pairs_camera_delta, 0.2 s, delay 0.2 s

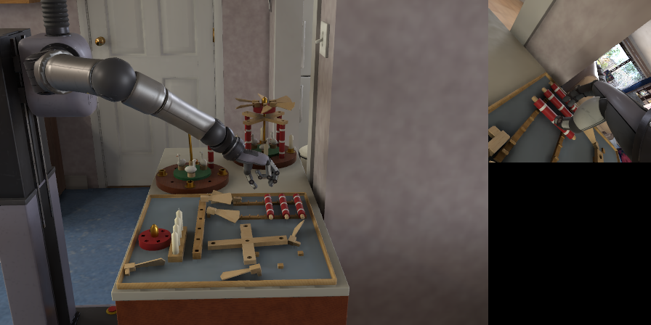R 49 55 1322, 20 89 40, 98 -21 -2, 29, tips 12 19 104, 20 60 106, 6 61 105, -8 34 55. Base. Camera 598, -1 -94 -35

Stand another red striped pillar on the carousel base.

position x=+8 y=+21 z=+0 rotation rx=-2.9 ry=+2.1 rz=+0.3 grip=+1 thumb thumb_x=+0 thumb_y=+0 thumb_z=+0 index index_x=+0 index_y=+0 index_z=+0 middle middle_x=+0 middle_y=+0 middle_z=+0 ring ring_x=+0 ring_y=+0 ring_z=-1 | base forward=+0 left=+0 turn_left=+0.0
